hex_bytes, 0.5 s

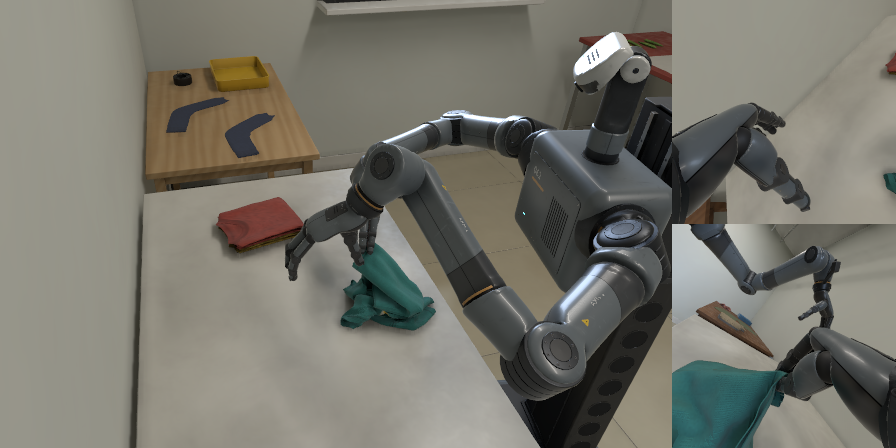R 85 741 949, -7 74 -67, -8 -67 -74, 0, tips 15 37 124, 24 51 125, 6 50 124, -13 48 121. L -7 598 725, 0 100 0, 100 0 9, 96, tips 17 13 122, 29 -106 123, 6 -107 125, -18 -107 121. Base. Camera 1671, 1 58 81, 100 -2 0

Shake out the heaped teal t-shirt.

800800800800800800FFF800800800800800800800800800800800800800800800800800800000800800800800800800800800800800800800800800800
